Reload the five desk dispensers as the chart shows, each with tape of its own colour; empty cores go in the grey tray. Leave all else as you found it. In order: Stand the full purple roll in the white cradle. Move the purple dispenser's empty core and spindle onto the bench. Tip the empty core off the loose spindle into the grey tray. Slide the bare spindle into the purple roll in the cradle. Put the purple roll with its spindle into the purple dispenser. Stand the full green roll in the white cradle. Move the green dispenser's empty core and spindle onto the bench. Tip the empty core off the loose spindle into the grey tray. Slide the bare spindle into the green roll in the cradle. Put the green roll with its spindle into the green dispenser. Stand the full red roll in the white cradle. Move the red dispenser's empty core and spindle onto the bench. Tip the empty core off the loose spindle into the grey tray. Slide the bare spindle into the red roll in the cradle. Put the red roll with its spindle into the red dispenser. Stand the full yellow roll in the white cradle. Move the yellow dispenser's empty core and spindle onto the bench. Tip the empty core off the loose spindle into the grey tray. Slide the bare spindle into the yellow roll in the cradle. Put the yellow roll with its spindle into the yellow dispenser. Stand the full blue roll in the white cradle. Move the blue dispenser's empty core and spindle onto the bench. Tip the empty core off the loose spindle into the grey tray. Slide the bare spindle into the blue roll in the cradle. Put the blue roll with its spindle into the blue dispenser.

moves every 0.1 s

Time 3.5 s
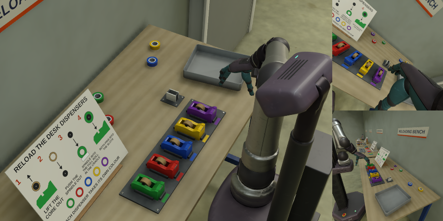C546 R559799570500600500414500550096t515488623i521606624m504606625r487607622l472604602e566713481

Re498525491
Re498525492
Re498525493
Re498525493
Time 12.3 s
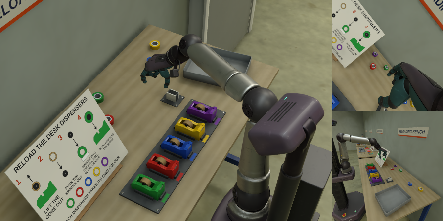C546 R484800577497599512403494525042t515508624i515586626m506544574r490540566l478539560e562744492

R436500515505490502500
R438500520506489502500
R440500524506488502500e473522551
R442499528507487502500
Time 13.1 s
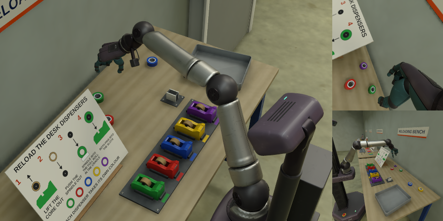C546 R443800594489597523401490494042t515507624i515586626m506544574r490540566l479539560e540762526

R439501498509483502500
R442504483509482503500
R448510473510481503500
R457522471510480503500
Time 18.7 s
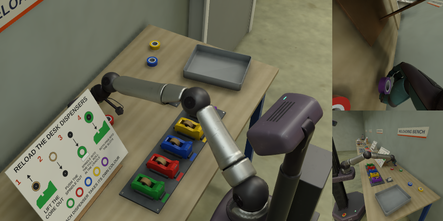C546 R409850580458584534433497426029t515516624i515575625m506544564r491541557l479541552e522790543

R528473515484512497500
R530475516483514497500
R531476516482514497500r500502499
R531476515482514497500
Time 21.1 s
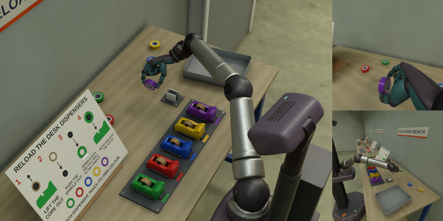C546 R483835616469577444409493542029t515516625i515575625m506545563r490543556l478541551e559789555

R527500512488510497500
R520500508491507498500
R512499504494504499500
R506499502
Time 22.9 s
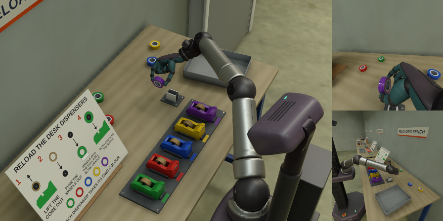C546 R490835619465571439413500549028t516517624i515576625m506545563r490543556l478541551e562791556

R535503498501501500500
R536504498
R529507497
R520510497
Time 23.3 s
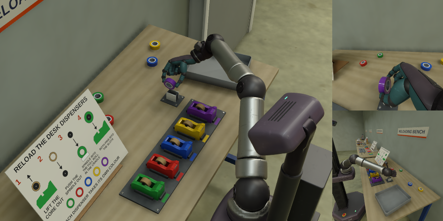C546 R502838619465571440414500550028t516517624i515576625m506545563r490543556l478541551e569788555

R510511497
R504510497
R501507498
hold
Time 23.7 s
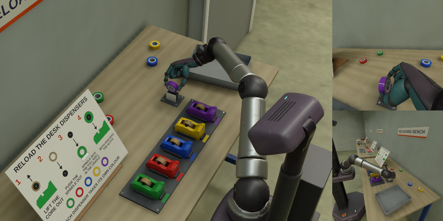C546 R504841618465572440414500550028t516517624i515576625m506545563r490543556l478541551e571788555

hold
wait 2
R501501498499500500500
R501504498t500514498i502484497
R501504497
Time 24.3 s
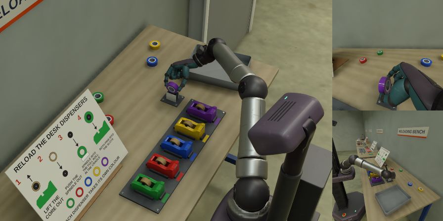C546 R504842618465571439413500550028t515517624i515576625m506545563r490543556l478541551e571789555

R500503496499500501500
R500502497498500502500
R501503499495500503500
R502505502491500505500
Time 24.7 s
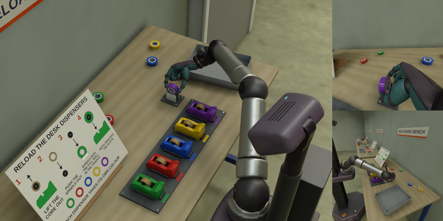C546 R504843618463568436414500550029t515517624i515576625m506545563r490543556l478541551e572790555

R502506503488500507500
R502506503489500507500
hold
hold
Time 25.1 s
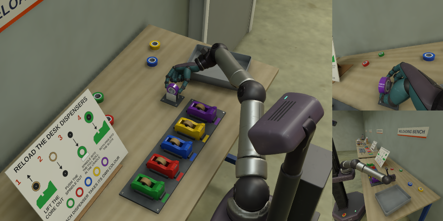C546 R504845619459558429414500550029t515517624i515576625m506545563r490543556l478541551e572799559

hold
Rt502515497
hold
Rt501509499i500492499
Rt500501500i500499500
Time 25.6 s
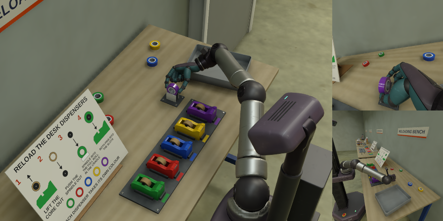C546 R504845619459557429414500550029t515516624i515576625m506545563r490543556l478541551e572799559

Rt499498500i500502500
Rt500496500i501504500
Rt500494500i500506500m500499502r500499502l500499502
Ri500506500m500499506l500499503
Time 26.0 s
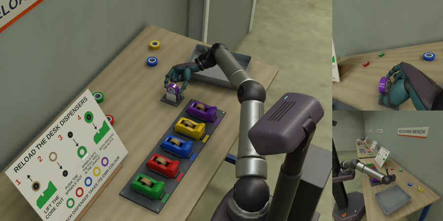C546 R504845619459557429414500550035t515512624i516580625m506545563r490543556l478541551e572799559

Rt500497500i499503500r500498506
Ri500501500m500500506r500499504l501499505
Rm500500506
Rt500501500m500500505r500500502l500500503
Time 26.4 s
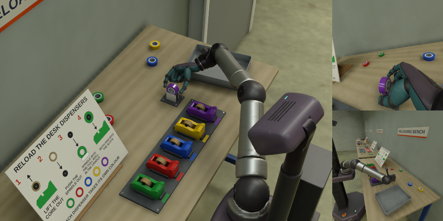C546 R504845619459557429414500550039t515510624i515583625m506544570r490541561l479540556e572799559

Rr500500502l500500502
Rr500500502l500500502
R501495500m500500501r500500502
R503489504r500500502
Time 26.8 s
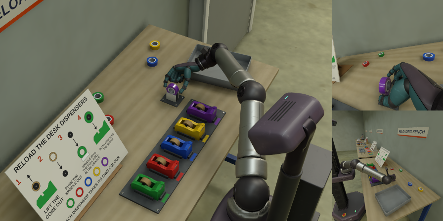C546 R505844619459557429414500550038t515510624i515583626m506544574r490541564l478539559e572799559

R508478505502500499500t501505500i500495500r500499502
R514465502505500497500
R520456493510500494500t500504500
R524454480515500492500t500504500i500495500
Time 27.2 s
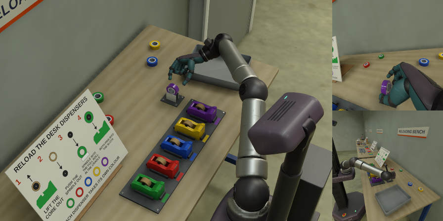C546 R510833619461564434414500550031t515515624i515579626m506544574r490540566l478540559e572794557

R526461469519500490500i500495500
R529472462520500490500t500504500
R531486458521500489500t500501500
R532500457520500489500t500506499i500494499m500500499r500500499l501500499
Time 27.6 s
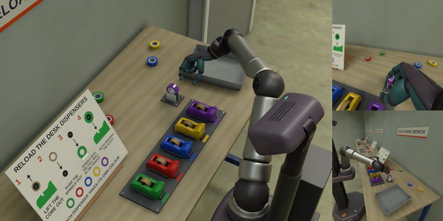C546 R520825607470582452414498551026t515518624i515574626m506544574r490540566l478540559e579770539

R531511459520500489500t500501500i500497500m500500499r500501500l501500500
R527521463518500490500t500507499i500493499m500500499r500500499l500500499
R522526470516500492500t500499500i500503500m500500501r500500501l500499501
R515527479511500494500
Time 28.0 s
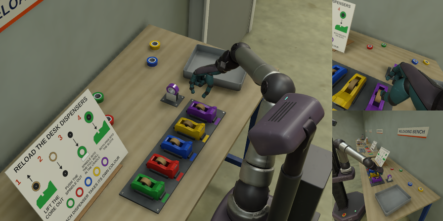C546 R528832597479593469414498550019t515523624i516569625m506543573r490540565l479539559e581756521

R509524487507500496500t500497501l500500501
R504521494
R502515497
R500509499
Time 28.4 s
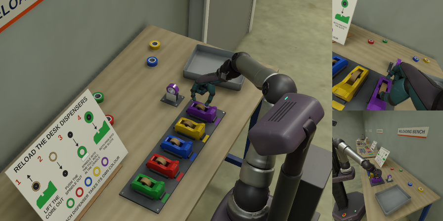C546 R531840594482595474414498550024t515520625i516574625m506543574r490540566l479539560e582755518

R500503499
hold
hold
hold
R501505498
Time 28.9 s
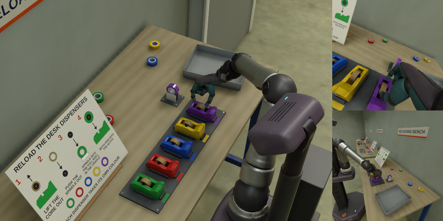C546 R531840594483595474414498550024t515520625i516574625m506543574r490540566l479539560e582755519

R501510497
R501514498
R500514498
R500512499
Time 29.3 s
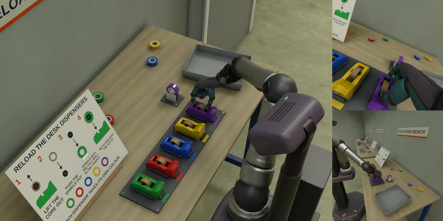C546 R531845594483595474414498550024t515520625i516574625m506543574r490540566l479539560e582756520

R500509499
hold
hold
hold
Rt499506500i499497501
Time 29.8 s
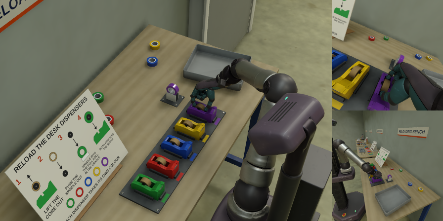C546 R531847594483595474414498550022t515521625i516573625m506543574r490540566l479539560e583756521

hold
Rt500506500i500496500
Rt500502499
Rt501506498i501492498m500500498r500500498l500500499
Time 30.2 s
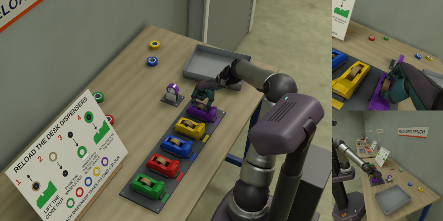C546 R531847594483595474414498550018t515524625i515571626m506543574r490540566l479539560e583756521

Rt501511497i501489497m500500497r500500497l501500497
Rt501512497i501488497m500500497
Rm500500497r500500497
Rm500500497r500500497l501500497
Rm500500497
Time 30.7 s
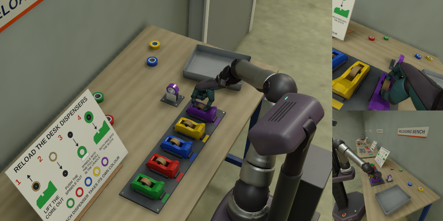C546 R531847594483595474414498550017t515525624i515570625m506544570r490540563l479539557e583756521

Rm500500497r500500497
Rm500500497r500500497l500500498
R500497499
R500491499m500500497r500501497l500500498
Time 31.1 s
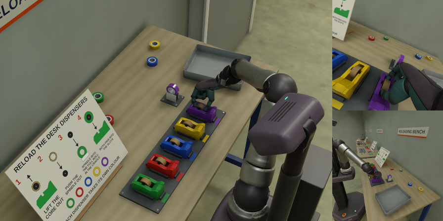C546 R531847594483595474414498550017t515525624i515570625m506544566r491540559l479539553e583756521

R499482499
R498473499
R487468497499500499500m500501498r499501499l500501499
R469466494498500496500
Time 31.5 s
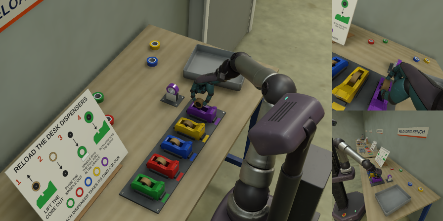C546 R529838593483595474414499550017t515525624i515570625m506544563r490541557l479540552e581754518

R451472491497500494500
R440479489496500493500r500502499l500501499
R436491488496500493500
R435500488496500493500
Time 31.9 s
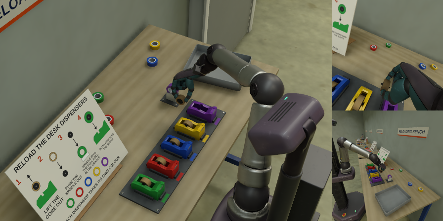C546 R508831590491595469414508550017t515525624i515570625m506545563r490543556l478541551e572752517

R438513489496500493500
R443525490496500493500
R452533491497500494500
R461535492498500495500
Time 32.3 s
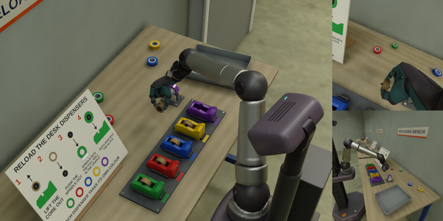C546 R489840587499594465415518549017t515525624i515570625m506545563r490543556l478541551e562756524

R474533494498500497500
R486530496499500498500
R495525498
R499518499
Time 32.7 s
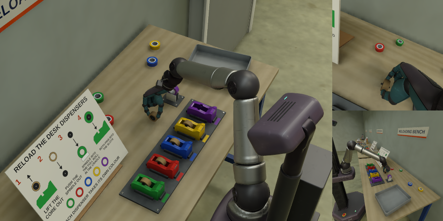C546 R484850585502593463415521549017t515525624i515570625m506545563r490543556l478541551e557760529

R500511499
hold
Rt500506499i501495499
Rt499500500i500499500
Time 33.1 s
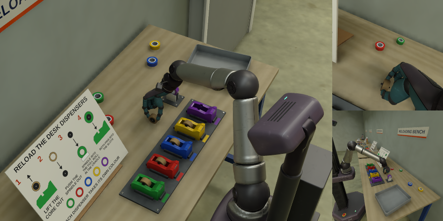C546 R484853585502593463415521549017t515525624i515570625m506545563r490543556l478541551e556761530

Rt500498500i500502500
Rt500496500i500504500
Rt501496500i500505500
Rt500496500i500503500m500500501
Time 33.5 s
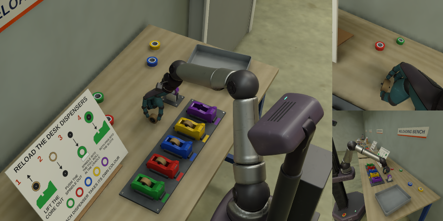C546 R484853585502593463415521549024t515521624i515575625m506545563r490543556l478541551e556761530

Rt500496500m500499505r500497503l501498502
Rm500500506r500498506l500498505
Ri500501500m500500506r500499505l500499504
Rm500500506r500500503l500500503
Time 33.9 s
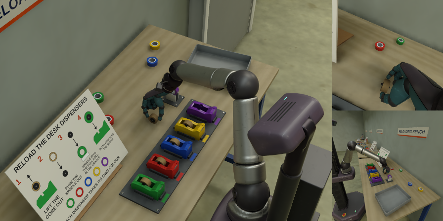C546 R484853585502593463415521549027t515518624i515576625m506544569r490541561l478539555e556761530

Rm500499505r500500502l500501503
Rr500500502
Rm500500502r500500502l500500503
Rr500500502
Rr500500502
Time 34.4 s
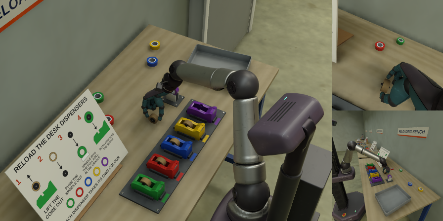C546 R484853585502593463415521549027t515518624i515576625m506543574r490541564l478540559e556761530

Rr500500502
Rl501499501
hold
R500499498503500500500
R499498495508499499500
R498498492514497498500
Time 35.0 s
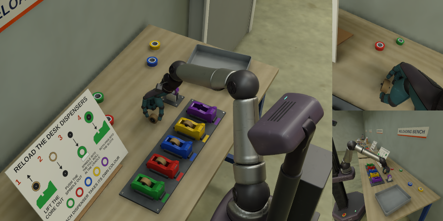C546 R484853585502594466415520549027t515518624i515576625m506544574r490541566l479539560e556760529

R497498489519496497500
R497499487522496497500
R495499485524497496500
R494501484523497496500
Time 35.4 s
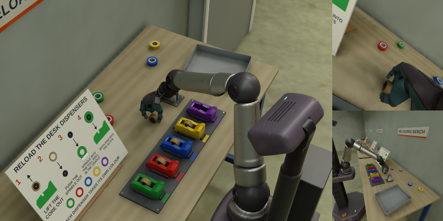C546 R483853582507599490414511550027t515518624i515576625m506544574r490541566l479539560e555754519

R493503484522498496500
R490504489520499497500
R483502498517499498500
R480500506513499498500
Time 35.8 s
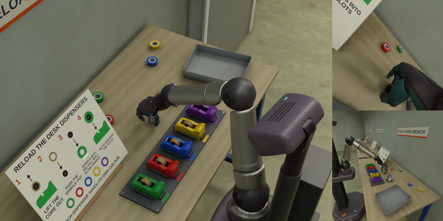C546 R480854579511599513413503550027t515518624i515576625m506544574r490541566l479539560e549750509

R483499510508499498500
R491500509505500499500
R498500507
R502500504
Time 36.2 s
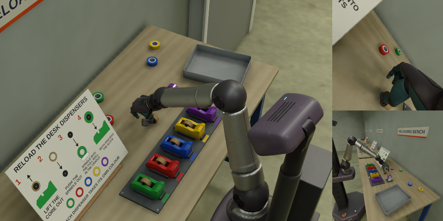C546 R475854583513597523413500549027t515518624i515576625m506544574r490541566l479539560e543751509

R503500503
R502500503
R502500502
R502500502
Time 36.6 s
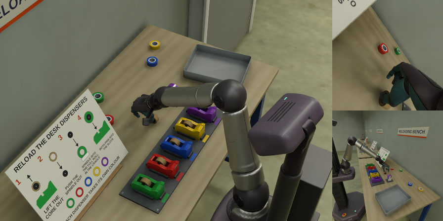C546 R475854584513597523413500549027t515518624i515576625m506544574r490541566l479539560e543751509

R502501502
hold
hold
R502498498499500500500t500505500i500495500
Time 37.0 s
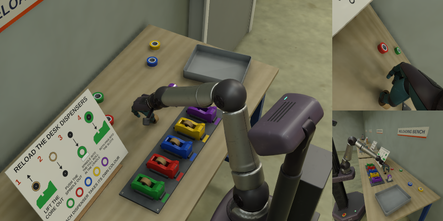C546 R475854585513597523413500549027t515518624i515576625m506544574r490541566l479539560e543752510

R503494495497500501500
R508487492494500503500
R516478489489500507500i500498500
R522475494484500509500t501506499i501494499m500500498r500500498l500501498
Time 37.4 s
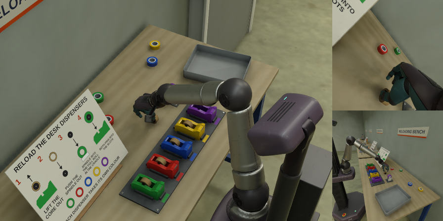C546 R477851582510598517413500549021t515522624i515572625m506544574r490541566l479539560e549750510

R525479506481500511500t500501500i500498500m499500500r500499500l500501500
R523488519479500511500t500505499i500494499m500500499r500500499l500500499
R521496528479500512500t499498501i499502501m500500501r500500501l500500501
R516504526480500512500t500498501
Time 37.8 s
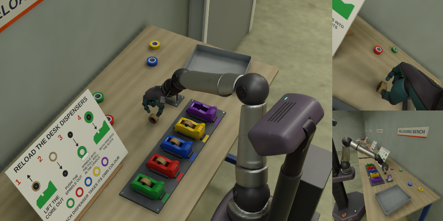C546 R485846586497600493413501549015t515526624i515568625m506543573r490540565l479539559e562753519

R510511517481500512500
R505515507484500510500i500501500m500500501
R502516501488500507500
R501515499492500504500
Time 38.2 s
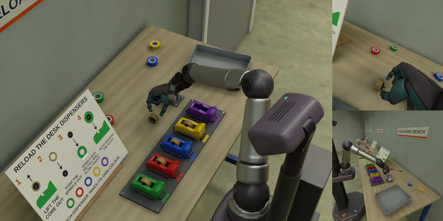C546 R487850590485595474413500549019t515523625i515571626m506543574r490540566l479539560e568761531

R501514499
R501510499
hold
R501501499
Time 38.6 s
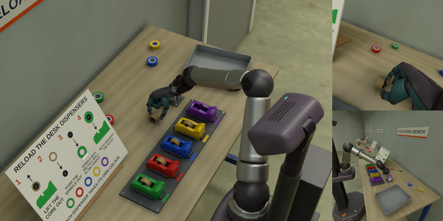C546 R487854589483594470413500549019t515523625i515571626m506543574r490540566l479539560e569763534

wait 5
R500499499t500502500i500498500
R500499498500501500500
R499499498
hold
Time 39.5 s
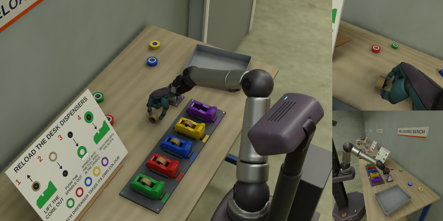C546 R487854589483594470413500550017t515525625i515569626m506543574r490540566l479539560e569763534

R500499498
hold
Rt500506500i500495500
hold
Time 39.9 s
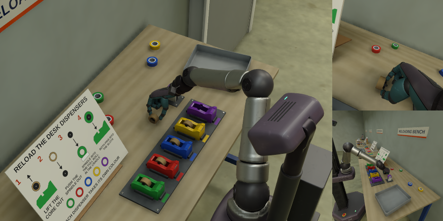C546 R487854589483594470414501550015t515526625i515568626m506543574r490540566l479539560e569763533

Rt500506500i500494500
Rt500501499i500498499
Rt500505498i500494498m500500499r500500499l500500499
Rt501506498i501494498m500500497r500500497l500500497
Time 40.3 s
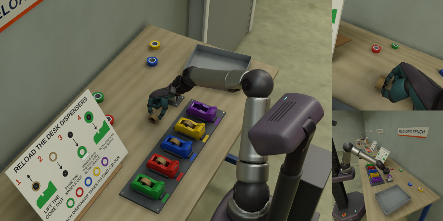C546 R486854589483594470414501550011t515529625i515565625m506543574r490540565l479539559e569763533

hold
Rm500500497r500500497
Rt500506499m500500497r500500497l501501498
Rm500500497l501501498
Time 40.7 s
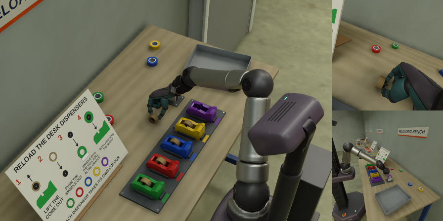C546 R486854589483594470414501550010t515529624i515565625m507544570r490540561l479540556e569763534

hold
Rm500500498r499501499l500500499
R501495499498500502500t501507498i501494499m500501498l500500499
R501488500495500504500t501508498i501493499m500501498r500501498l500500498
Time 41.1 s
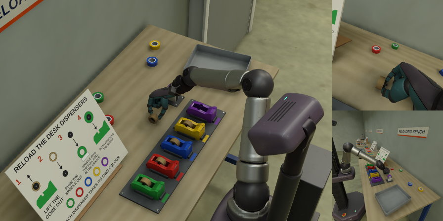C546 R486854589483594470413500550010t515529624i516565625m507544568r490541560l479540555e569763534

R504479505494501506500m500501498r500501498l500501498
R508470511495502506500m500500498
R514461517499503506500
R519452523502505506500
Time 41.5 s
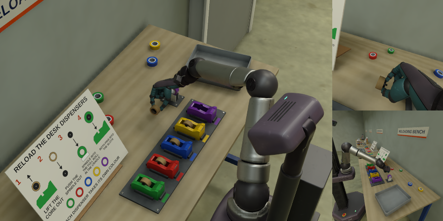C546 R489843593475590466415496552010t515530624i516565626m507544565r490542558l478541553e572763533

R522447527505506506500
R523446530506506506500
R524448533506506506500
R527452536506506506500
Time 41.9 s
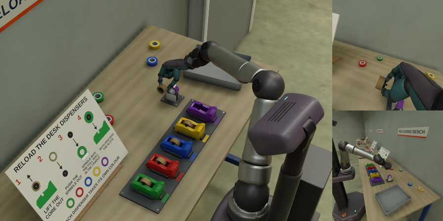C546 R497825604466590474420487558010t515530624i516565626m507544565r490542558l478541553e576760528

R530460541506507506500
R534471545506507506500
R536482549506506506500
R538492552506506506500
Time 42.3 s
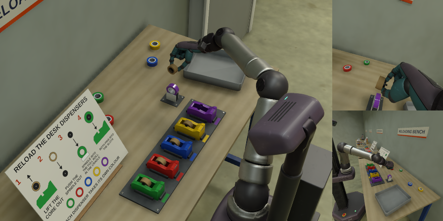C546 R508815621458589484426477563010t515530624i516565626m507544565r490542558l478541553e580762531

R538500553506506506500
R538508552507507506500
R536517550507507507500
R535526547507507507500
